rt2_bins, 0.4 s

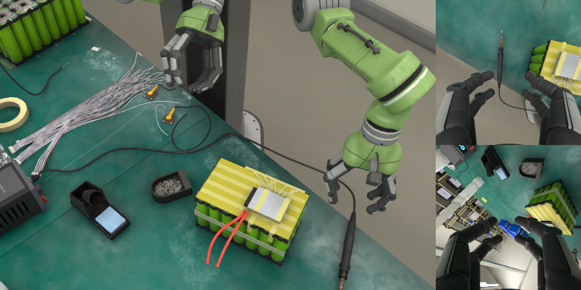R 455 -5 275, 78 -22 -58, -16 83 -53, 29, tips 18 -26 146, 18 19 145, -18 19 145, -18 -19 145. L 638 316 177, 18 -6 -98, -25 -97 1, 52, tips 18 35 146, 18 -33 147, -18 -33 147, -18 33 147. Camera 1083 75 879, -62 -2 -78, -3 100 0

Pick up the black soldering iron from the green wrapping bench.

0 138 141 136 114 104 143 190 128 123 130 128 142 132 128 142 132 128 113 133 158 140 105 127 122 120 149 128 128 128 128 128 128 128 128 128 128 128 128
